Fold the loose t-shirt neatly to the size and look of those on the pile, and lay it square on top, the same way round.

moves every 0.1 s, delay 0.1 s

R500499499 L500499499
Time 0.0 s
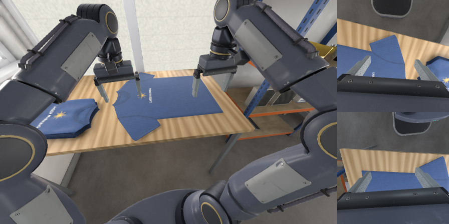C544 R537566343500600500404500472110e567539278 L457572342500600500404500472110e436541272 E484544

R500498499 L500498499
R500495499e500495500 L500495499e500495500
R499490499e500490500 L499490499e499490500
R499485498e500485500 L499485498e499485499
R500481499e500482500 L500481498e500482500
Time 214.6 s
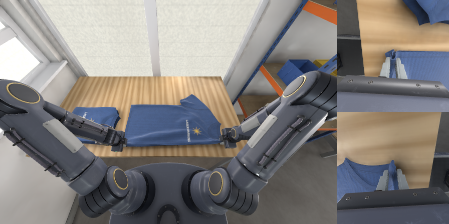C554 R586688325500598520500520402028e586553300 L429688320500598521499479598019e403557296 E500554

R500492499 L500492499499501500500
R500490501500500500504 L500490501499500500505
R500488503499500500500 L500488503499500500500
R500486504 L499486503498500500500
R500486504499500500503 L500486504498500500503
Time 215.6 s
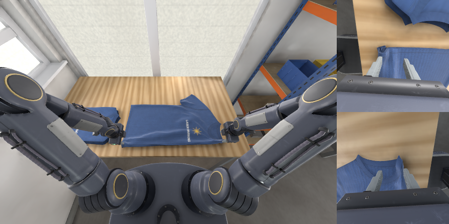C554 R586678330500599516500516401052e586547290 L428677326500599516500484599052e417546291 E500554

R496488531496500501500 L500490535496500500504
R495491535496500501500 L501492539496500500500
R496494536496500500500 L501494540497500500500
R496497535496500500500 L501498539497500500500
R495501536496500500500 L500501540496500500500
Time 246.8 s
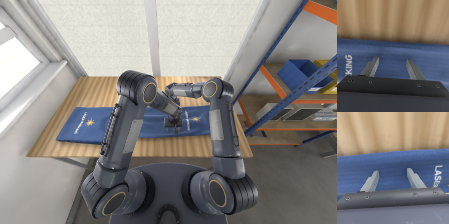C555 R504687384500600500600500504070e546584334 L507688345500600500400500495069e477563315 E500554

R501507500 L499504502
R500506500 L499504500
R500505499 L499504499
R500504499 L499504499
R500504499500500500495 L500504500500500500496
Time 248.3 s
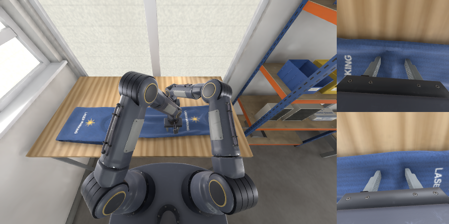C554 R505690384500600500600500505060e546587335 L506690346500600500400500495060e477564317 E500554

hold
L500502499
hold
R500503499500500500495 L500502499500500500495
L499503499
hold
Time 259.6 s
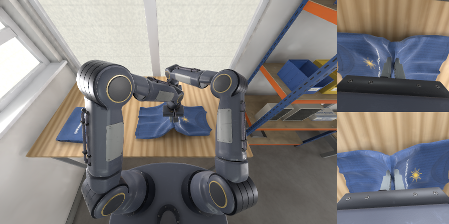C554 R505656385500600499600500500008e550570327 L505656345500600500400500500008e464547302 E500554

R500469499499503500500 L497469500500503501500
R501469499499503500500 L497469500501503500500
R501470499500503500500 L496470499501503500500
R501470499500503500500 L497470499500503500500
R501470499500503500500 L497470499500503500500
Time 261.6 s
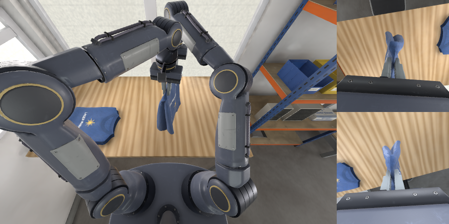C554 R505595381500600497597500477008e542557317 L497595343500600501403499522008e446536283 E500554

R499491495500501499500 L497491496500501500500
R499493496 L499493497
R499495497 L499495497
hold
hold
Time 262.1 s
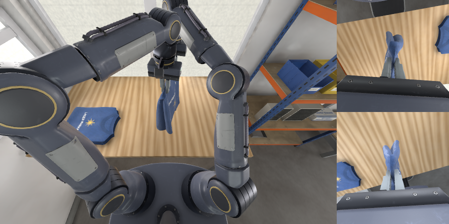C554 R505591380500600497597499476008e540557316 L496591342500600501403500523008e445535281 E500554

hold
hold
hold
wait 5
B500502501
B501510505
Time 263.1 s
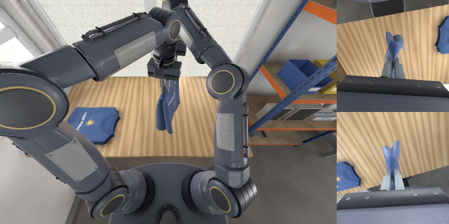C554 R505591380500600497597499476008e540557316 L496591341500600501403500523008e445535281 E500554

R500500498 B502522510
L496500499 B503535516
R496499499500500500500 B503547522
B503555526
B503561529
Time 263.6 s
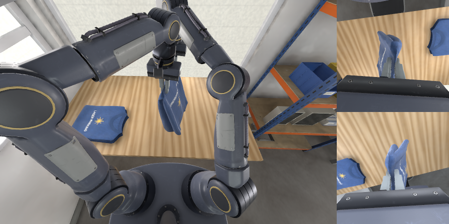C554 R504591380500600497597500476008e539557316 L495591341499600501403499523008e444535281 E500554

L500499498 B504562530
B504562530
B504559529
B503554526
B503547523
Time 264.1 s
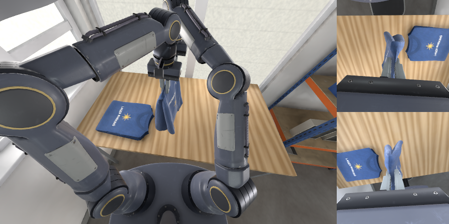C555 R505591380500600497597499476008e542557316 L496591341500600501403500524008e446535281 E500554

B502535517
B502524511
hold
hold
hold
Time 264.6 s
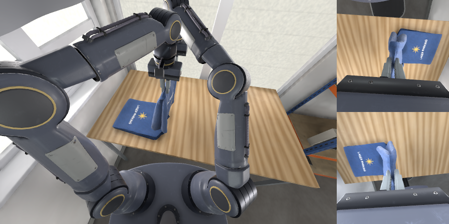C554 R505591380500600497597499476008e543557316 L497591341500600501403500524008e447535281 E500554

hold
L497499499
hold
hold
hold
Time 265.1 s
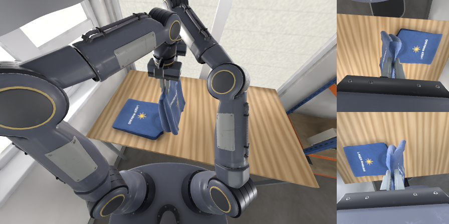C554 R505591380500600497597499476008e541557316 L496591341500600501403500524008e445535281 E500554

hold
hold
R502499498 L501499499 B500500501
R504499498 L503499498 B500501502
R505499498500501500500 L505499498500501500500 B501501504
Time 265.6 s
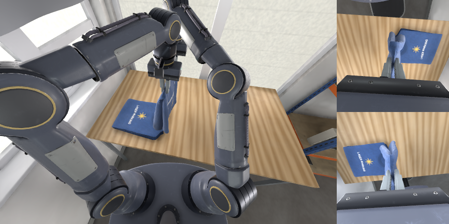C554 R505591380500600497597499476008e541557316 L496591341500600501403500524008e445535281 E500554

R506500497 L505500498 B501501506
R509500497500502500500 L507500498500502500500 B501502508
R512499497500502500500 L509499497 B501503509
R513498496500502500500 L509498497500502500500 B502503510
R514500496500502500500 L511499498500502500500 B502503511
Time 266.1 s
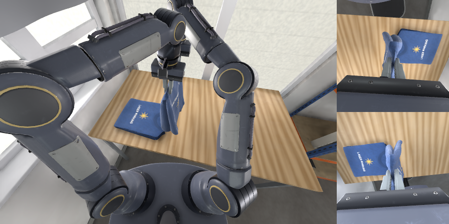C554 R509591379500600497597499474008e545555314 L499591341500600501403499526008e447535282 E500554

R516499496500503500500 L513500497500503500500 B502503513
R518499495500503500500 L514500496500503500500 B502504514
R519499494500503500500 L515499495501503499500 B502504516
R520499494500503500500 L516499495501503499500 B502505517
R521499493500504500500 L517499495500504500500 B502505518
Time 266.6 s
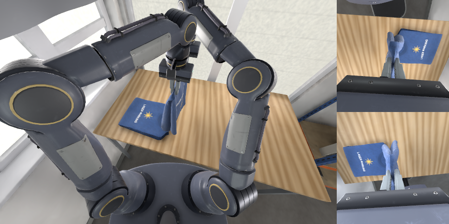C554 R518591377500600497595500469008e553551311 L506591340500600501405500531008e451536284 E500554

R523499493500504500500 L517499495500504500500 B503505519
R524499492500504500500 L518499494500504500500 B503505520
R525499491500504500500 L519499493500504500500 B503506521
R526499490500504500500 L521499492500505500500 B503506522
R526499490500505499500 L521499492500505500500 B503506523
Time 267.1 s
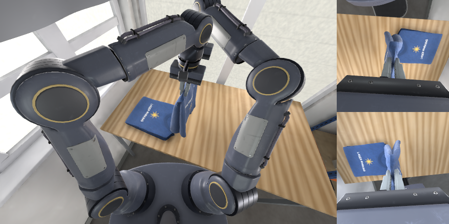C554 R531591374499600497593500462008e561548305 L516591337500600501407499538008e456537286 E500554

R527499490500505499500 L521500493500504500500 B503506523
R527499489500505500500 L521500492500504500500 B503506523
R526499488500504500500 L521499490500505499500 B504507524
R528499487500505500500 L522499490500505499500 B504507525
R526499487500505500500 L520499490500505500500 B503507524
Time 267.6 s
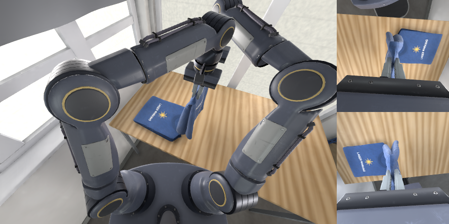C554 R545591369499600497589499454008e569544296 L528591333500600501411500546008e464539288 E500554

R527498486500505500500 L521499489500505500500 B503507524
R527498485500505500500 L521499488500505500500 B503506525
R527499485500505500500 L520499489500505500500 B504506525
R526499485500505500500 L520499489500505500500 B504507525
R525499484500504499500 L520499488500505499500 B504507524
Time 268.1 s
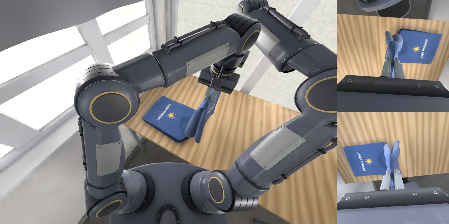C554 R561591362499600497584500446008e576541287 L540591328500600501416499554008e473541289 E500554

R523499484500504499500 L518500488500504499500 B503506523
R524498484500505500500 L519499487501504500500 B503506523
R523499484500505500500 L518499487501505500500 B503506523
R522499484500504500500 L516499488500505500500 B503506522
R520499485500504500500 L515499489500504500500 B503506521
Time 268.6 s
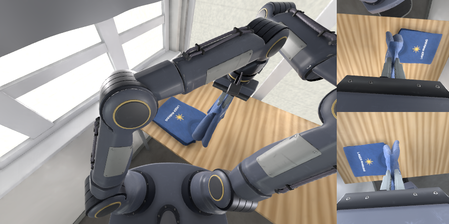C554 R574591354499600498579500439008e579539277 L551591322500600501421499561008e481544288 E500554

R519499484500504500500 L516499488500504499500 B503506521
R518499485500504499500 L515499488500504499500 B503505520
R518498485500504499500 L513500489500504500500 B502505518
R516499486500503500500 L512500489500503500500 B502505516
R514499487500503500500 L511499489500503500500 B502504516
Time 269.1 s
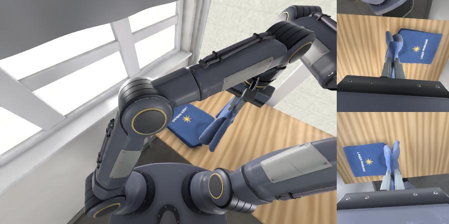C554 R585591346499600498574499433008e580538269 L559591317500600501426500567008e488548287 E500554

R513498488500503500500 L510498490500503500500 B502504515
R512499489500503500500 L509500491500503500500 B502504514
R510499489 L508499491 B502503512
R508499490500502499500 L506499493500502499500 B502502511
R508499491500502500500 L506500494 B501502509
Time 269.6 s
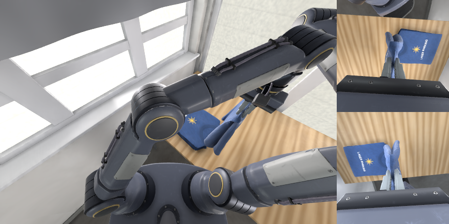C554 R593591340498600498571500429008e580537265 L565591312500600501429499571008e493550285 E500554

R506498493500502500500 L504499495500501500500 B501502507
R504498494 L503498494500501500500 B501502506
R502499495 L502499496 B501502505
R501499497 L501500497500501500500
R500499498 B500500501
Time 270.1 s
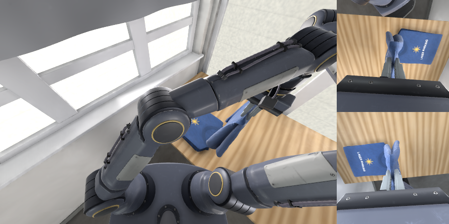C554 R596591337499600498569499428008e579537262 L568591310501600501431500572008e496552285 E500554

hold
hold
hold
hold
hold
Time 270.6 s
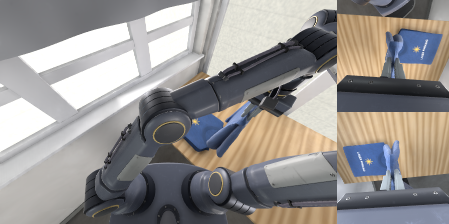C554 R597591337499600498569499428008e579537262 L568591310500600501431500573008e496552285 E500554

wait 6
R499501498 L498501498
R499504497501500500500 L497504498501500499500
R498507497 L497506499
R496508498 L496508499
R496510498 L496510499
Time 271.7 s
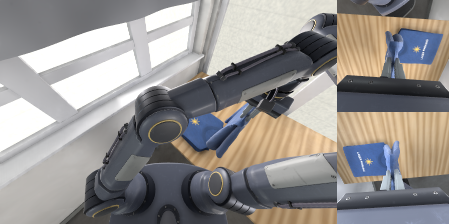C554 R596593337498600499569500428008e579537261 L568593310501600501431500573008e494551284 E500554

R495511499 L495512499
R494513500 L494513500
R493513502 L492513502
R491513505 L491513505
R489512508500500499500 L490513507499500499500
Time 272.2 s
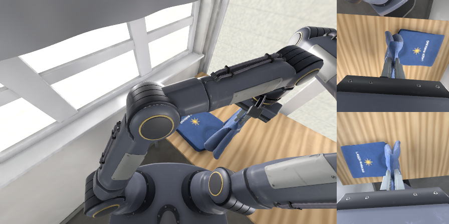C554 R594600337498600498569500428008e579537261 L565600310501600501431500573008e490548285 E500554

R486512512499500498500 L486512511498500498500
R482512516498500498500 L482511516498500498500
R481511518498500498500 L481511518498500498500
R481510518499500498500 L481511518498500498500
R481510518499500498500 L480511518
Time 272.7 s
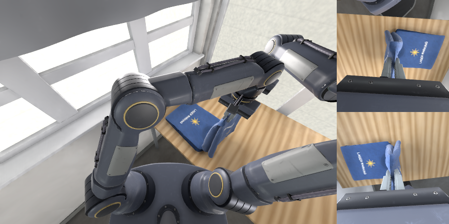C554 R587607344501600496569496428008e580538269 L558607317504600498431504573008e483546289 E500554

R481510518499500498500 L480509518499500499500
R481510518499500499500 L481510518499500498500
R481511518499500499500 L482511518499500498500
R481511518499500499500 L481512518499500499500
R481512517499500499500 L481512518498500499500
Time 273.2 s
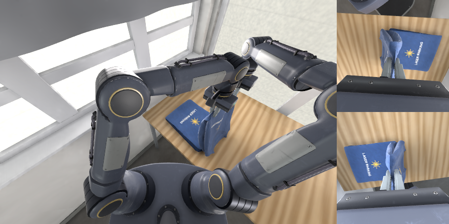C554 R577613355504600493569492428008e580541282 L548613328507600496432508573008e475545295 E500554

R482513517499500499500 L482512517
R482514517499500499500 L482514517499500499500
R484514516499500499500 L484515516499500499500
R484516515499500498500 L484516515499500499500
R484518515 L484517514499500498500
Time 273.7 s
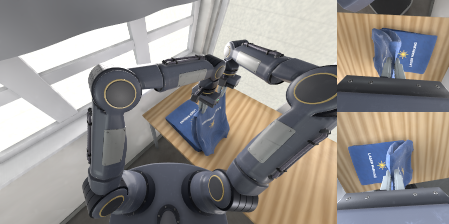C554 R568621364506599491568489428008e577545294 L539621338509599493432511572008e470547300 E500554

R485519514499500499500 L484518514
R485519514499500499500 L485519514499500499500
R486520513499500499500 L486520513499500499500
R486520513499500499500 L486521513499500499500
R486520513499500499500 L486521513499500499500
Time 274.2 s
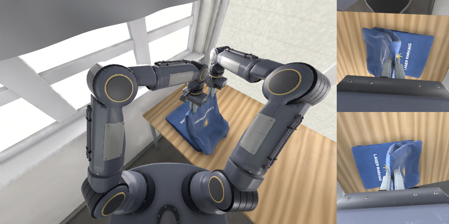C554 R560631373508599488568486428008e573552306 L532631346511599491432514572008e466549305 E500554

R486520513 L486521513499500499500
R486521513500500499500 L486521513499500499500
R487521513 L486521513499500499500
R487521513499500499500 L487521512
R487522512499500499500 L487522512500500499500
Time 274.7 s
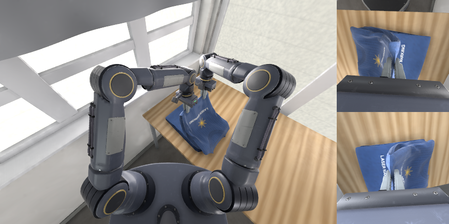C555 R553643380510599487568484428008e568559316 L525643353513599489432517572008e463554312 E500554

R488522511 L488521512500500499500
R488521511500500499500 L488521512499500499500
R488521512 L487522512
R487522513500500499500 L487522512
R487521512 L488521512500500499500
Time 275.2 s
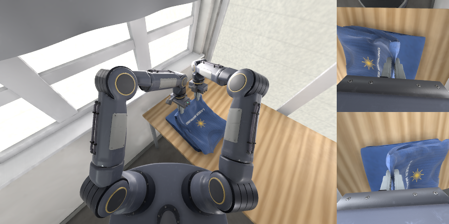C555 R547655387511598485568482429008e562569325 L518655360514598487433519572008e461561318 E500554

R487521511499500499500 L488521512
R488519511 L488520512500499499500
R489518511 L489518510
R490517510 L489517509
R491515508 L491515508
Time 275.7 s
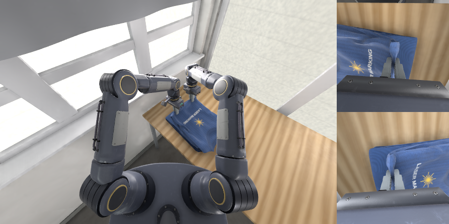C555 R541667394513598484567480429008e555581332 L512667367515598487432520571008e459568324 E500554

R492513507 L492513508500500499500
R493511506 L492512507
R493510506 L493510506
R494508505 L494508504500500500500
R495507503500500500500 L496506503
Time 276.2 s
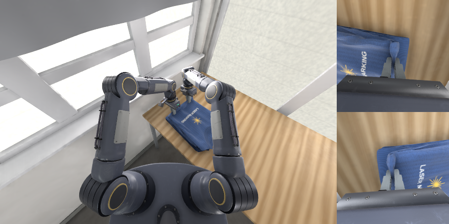C555 R537674398513598484567480429008e551590336 L508674371516598487433521571008e458573328 E500554

R497504502 L497504502
R498503501 L497503502
hold
R499500499
hold
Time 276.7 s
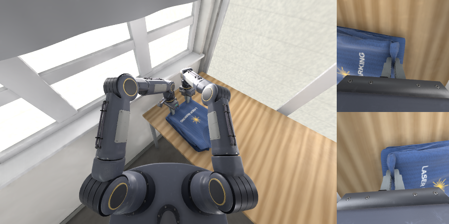C555 R535677400513598484567480429008e549594337 L507677373516598487433521571008e458575329 E500554

hold
hold
hold
R499499499
L499499500
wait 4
R500500499500500499500 L500501499
R500501499500500499507 L501502499499500501506
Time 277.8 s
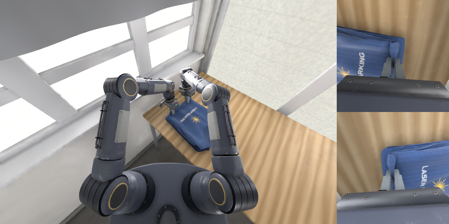C555 R535677400513598484567480429008e548594337 L507677373516598487433521571008e457575329 E500554

R499502500 L500502500
R499501501500500500517 L499501500500501500516
R498500501 L497500502
R497500502500500500519 L496499503500500500518
R496499502 L496499503
